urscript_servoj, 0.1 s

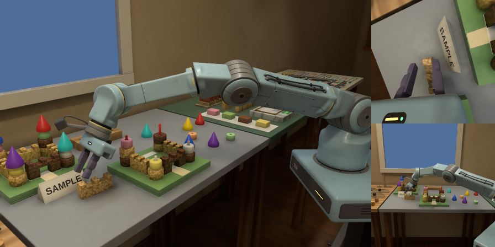R joints -17 70 -29 38 40 63 109, 845 185 74, 42 38 -83, 66 -75 -1, 33. Torso joints 508. Camera 609 892 439, -4 -94 -33, -100 4 1
servoj([-0.3003, 1.2239, -0.5128, 0.6597, 0.6948, 1.0952, 1.8995])
rq_move(139)
set_torso([0.508])

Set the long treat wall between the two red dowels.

servoj([-0.3005, 1.2268, -0.5110, 0.6604, 0.6967, 1.0915, 1.8979])
